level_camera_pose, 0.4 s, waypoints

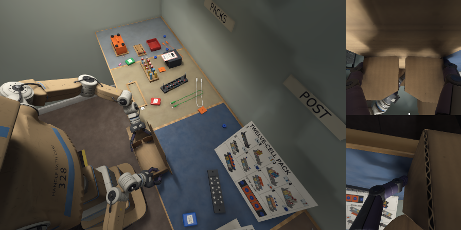R -38 997 187, 58 77 27, -50 8 86, 3, tips 0 3 144, 0 22 144. L -145 1001 369, 32 61 -72, 90 5 44, 126, tips 0 75 145, 0 -76 145. Base. Camera 1869, 3 86 50, 100 -3 0
R491749297558577527450508586003t500500500i500500500 L464750342532561428590505544126t500500500i500500500 B500500500

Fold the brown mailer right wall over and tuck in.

R490749298558577528449507586000t500533471i500476492 L464749342532562428590504544126t500514491i500487492
